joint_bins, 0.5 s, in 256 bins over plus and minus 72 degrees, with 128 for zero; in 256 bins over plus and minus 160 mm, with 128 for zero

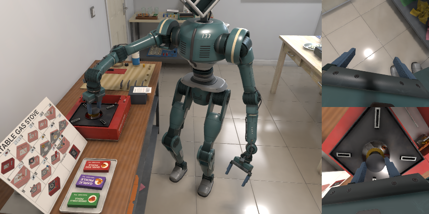R joints 72 35 -69 59 62 -95 -67, 590 -339 924, 0 -19 -98, -100 4 0, 52. L joints -11 18 -1 35 -64 25 -121, 224 370 467, 51 -17 -84, -35 -94 -2, 110. Torso joints 431. Base. Camera 1318 547 1618, -71 -46 -53, -54 84 -1

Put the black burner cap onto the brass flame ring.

126 129 130 123 131 131 123 99 128 128 128 128 128 128 128 255 128 128 128 128
